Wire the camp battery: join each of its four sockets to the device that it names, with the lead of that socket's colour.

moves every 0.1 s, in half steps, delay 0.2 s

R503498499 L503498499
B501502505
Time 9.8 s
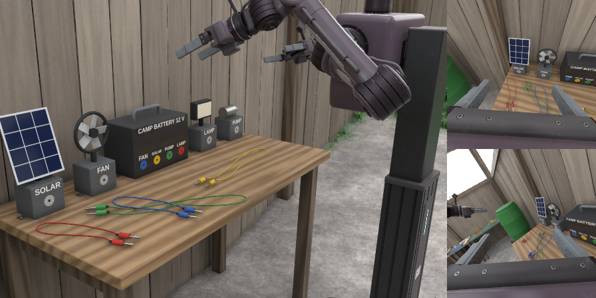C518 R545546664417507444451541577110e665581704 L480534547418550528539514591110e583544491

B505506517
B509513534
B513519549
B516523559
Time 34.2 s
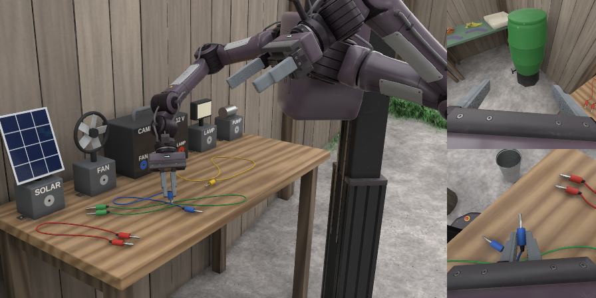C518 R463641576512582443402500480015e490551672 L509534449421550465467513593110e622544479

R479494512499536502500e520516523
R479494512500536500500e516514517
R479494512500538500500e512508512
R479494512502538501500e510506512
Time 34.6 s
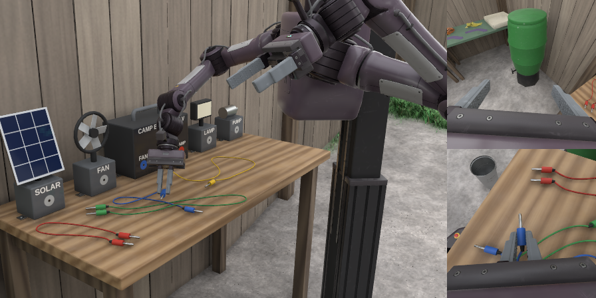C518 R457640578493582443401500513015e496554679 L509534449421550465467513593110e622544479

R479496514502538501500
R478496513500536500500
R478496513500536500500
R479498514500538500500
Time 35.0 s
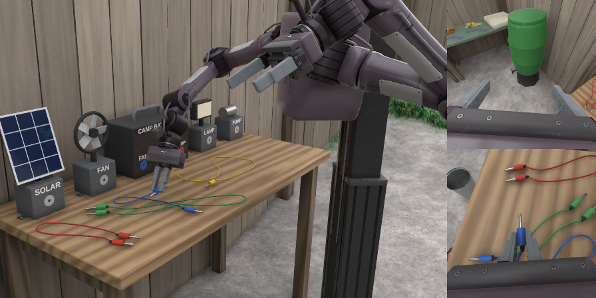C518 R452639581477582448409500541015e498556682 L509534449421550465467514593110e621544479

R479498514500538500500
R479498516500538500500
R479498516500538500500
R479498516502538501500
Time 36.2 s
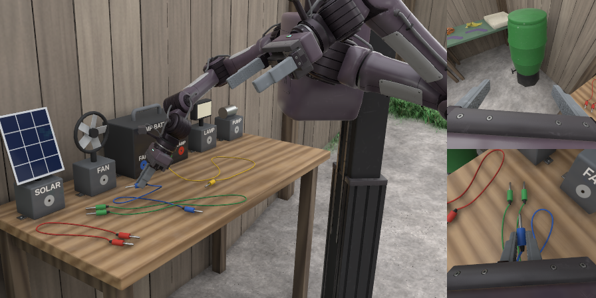C518 R437639590446583483470500595015e498563676 L509534449421550464467514593110e621544479

R481502520500538500500
R481502520500538500500
R479504521500538500500
R479504521500538500500
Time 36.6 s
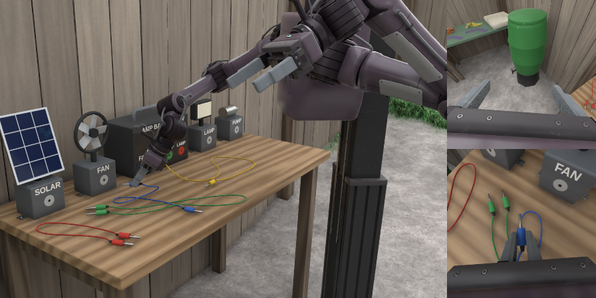C518 R432640595444583501502500600015e496568669 L509534449421550464467514593110e621544479

R480504522501538498500
R478504522500538500500
R478506522502536501500
R477506524502536501500
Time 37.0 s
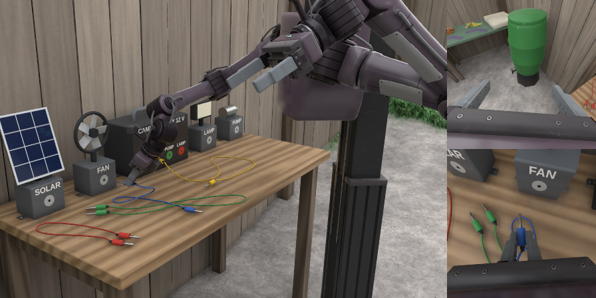C518 R427641600447583517531500595015e496574660 L509534449421550464467513593110e621544479

R478506522500534500500
R476508522498532499500
R472512524500520500500
R470512525
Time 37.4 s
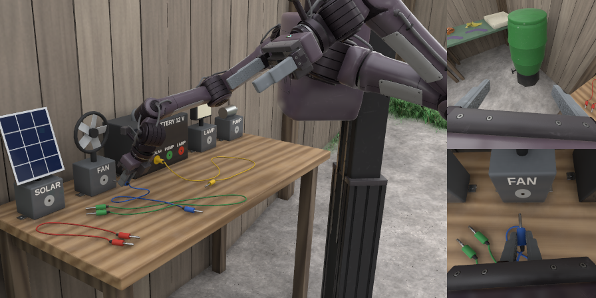C518 R421643604454583530555500584015e495576651 L509534449421550464467514593110e621544479

R480506517499502502500
hold
hold
hold
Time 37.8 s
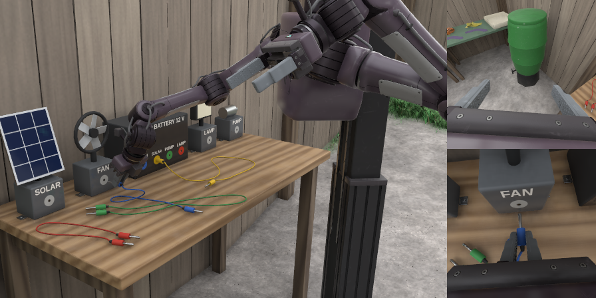C518 R417645608455583532558500582015e493574650 L508534449421550464467514593110e621544479

R486500511
R471500522502502501500
R471498523
R475496519499500502500
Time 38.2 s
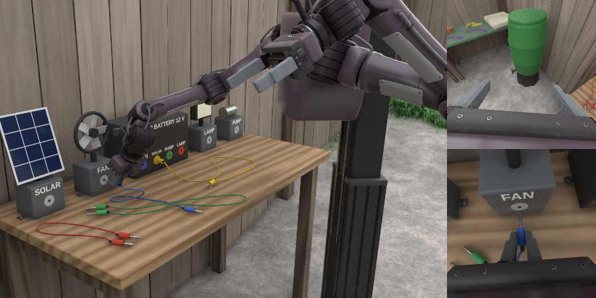C518 R413645610455583533558499581015e492573650 L509534449421550465467513593110e621544479

R479496519
R480496517
R478494518
R477494520
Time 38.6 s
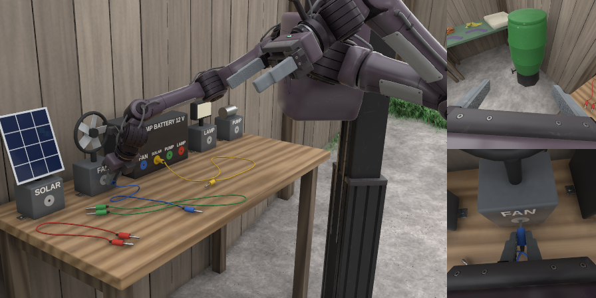C518 R409645613455583532558500581015e491571650 L509534449421550464467513593110e622544479

R474494521
R471494523
R467494526
R471492523
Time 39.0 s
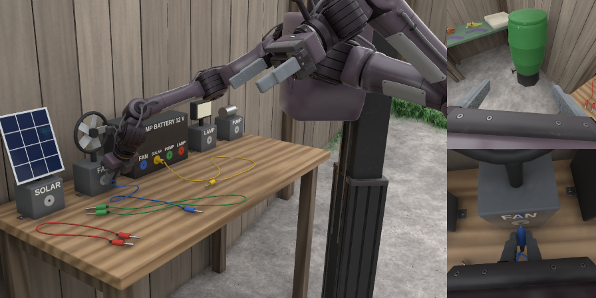C518 R408645613456584532558499582015e491570649 L510534448421550464466513593110e621544479

R491494509
R504496500
R507496499
hold
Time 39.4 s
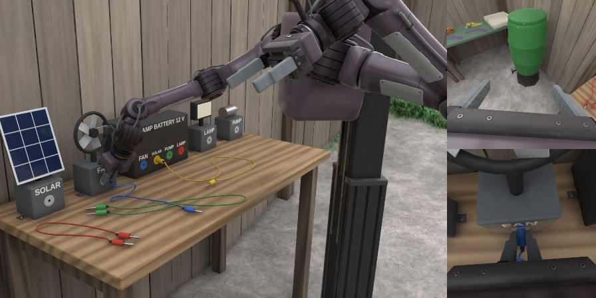C518 R406645615455583532558500581015e490570650 L508534449421550465467514593110e621544479

hold
R507494499500500500515
hold
hold
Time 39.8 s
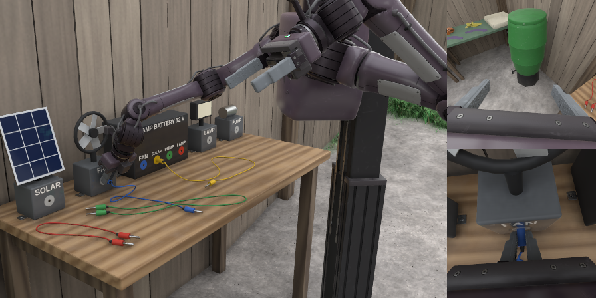C518 R406646615454583532558500581015e491570650 L508534449421550464467514593110e621544479

hold
R507496499
hold
R502498501
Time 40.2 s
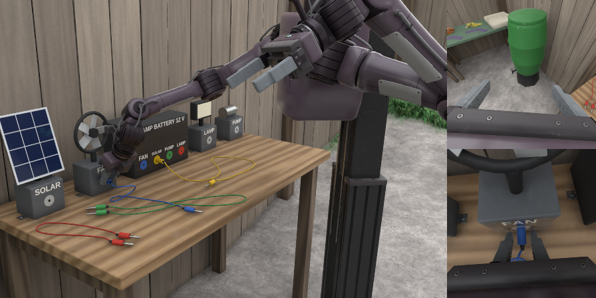C518 R407645614454583532558500581030e491570650 L509534449421550464467513593110e622544480

R510484494
R521470481
R530462466502492501500
R535458448502484501500
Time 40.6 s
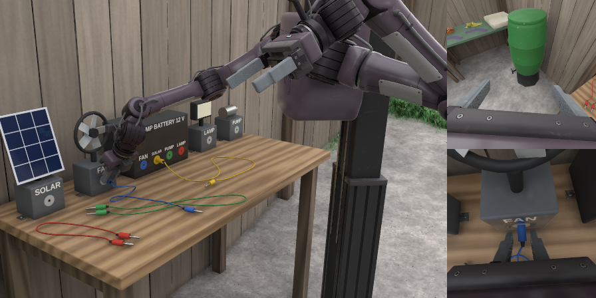C518 R409642612454583532558500581030e491571650 L508534449421550465467514593110e622544479

R537466431500476500500
R535478417500470500500
R528492411500466500500
R520506414499464502500
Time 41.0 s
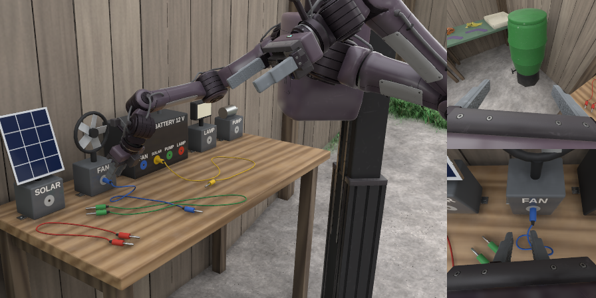C518 R417635597449582525543500590030e491572648 L509534449421550464467513593110e622544479

R514518422499464502500
R509528428500466500500
R500538446500470500500
R495540466499476502500
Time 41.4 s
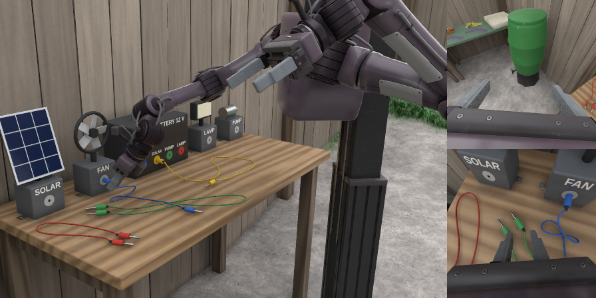C518 R419639578444582510517500598030e489569644 L509534449421550464467514593110e621544479

R496524487499486502500
hold
R503498504498500499500
hold
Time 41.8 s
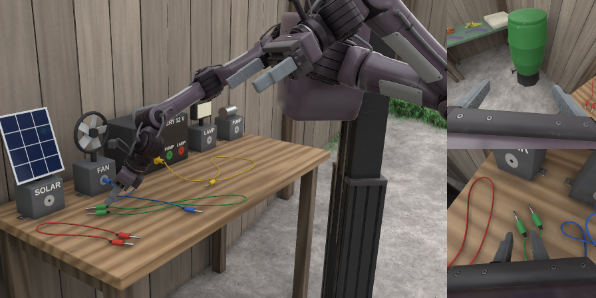C518 R418644573442582504506499600030e489568642 L508534449421550465467514593110e621544479

R499500502
R486512502
R472524502
R474532503
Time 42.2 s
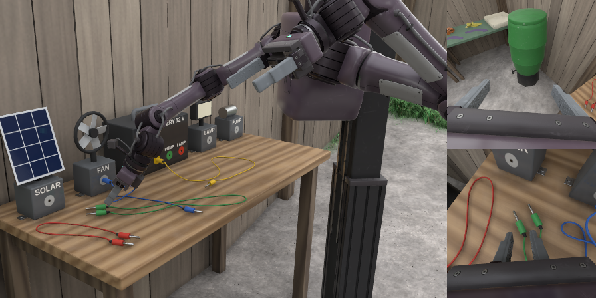C518 R417646574443582503506500600030e489568641 L509534449421550464467513593110e621544479

R480534504
R490530502
R498522504
R501512503
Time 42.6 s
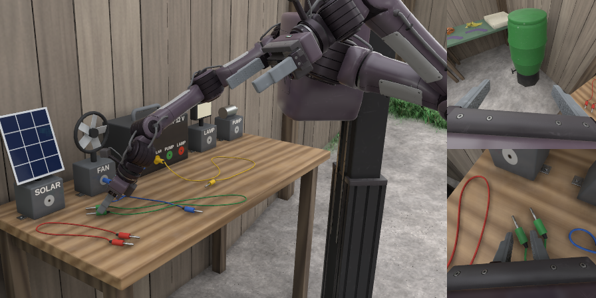C518 R412653574443582504506500600030e489569636 L508534449421550465467514593110e621544479

hold
hold
R502498501500500500470
hold
hold
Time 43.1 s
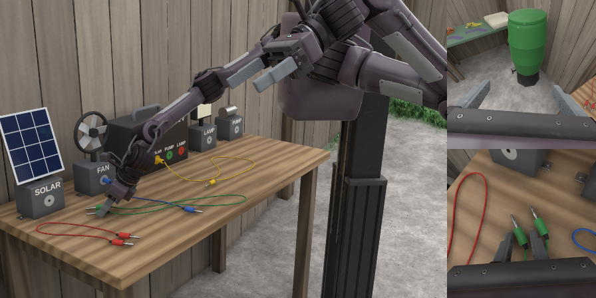C518 R412655574443582503506500600029e489569635 L509534449421550464467514593110e621544479

hold
hold
hold
R503496504
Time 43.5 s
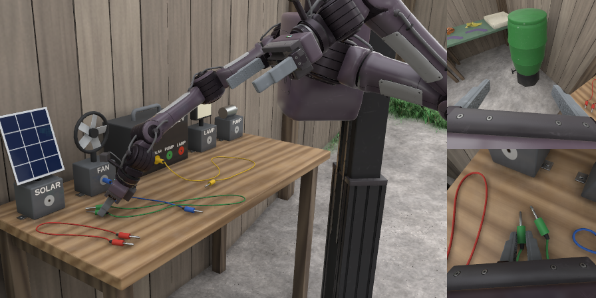C518 R412655574443582503506500600015e489569635 L509534449421550465467513593110e621544479

R506480510
R512462517
R523454534500504500500
R535456551500508500500
R547464568500510500500
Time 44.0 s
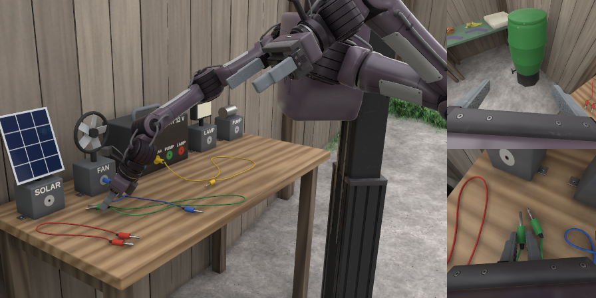C518 R414648578443582504507500600015e489568643 L508534449421550465467513593110e621544479

R554470580500514500500
R557476587500516500500
R557482588501516498500
R557486591501516498500
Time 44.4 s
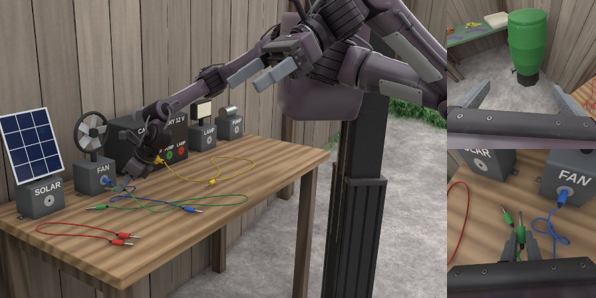C518 R426641594443582509516500599015e493570660 L509534449421550465467513593110e621544479

R557490591501516498500
R557494591500516500500
R557496593500516500500
R557498593501516498500
